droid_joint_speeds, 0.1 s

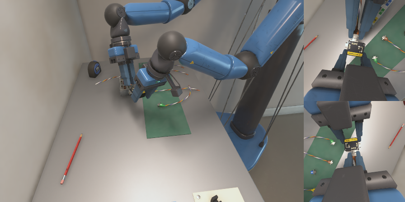R joints -23 59 39 26 -88 -93, 676 142 118, -1 47 -88, 89 41 21, 13. L joints 7 29 92 22 -101 -70, 650 202 93, 34 -33 -88, -91 -36 -22, 44. Torso joints 646. Camera 751 702 491, -20 -74 -64, -96 29 -3

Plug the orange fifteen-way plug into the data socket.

[-0.03, 0.03, -0.05, 0.00, 0.04, 0.01, 1.00, -0.03, 0.02, -0.01, -0.01, 0.01, 0.03, 0.64, 0.000]
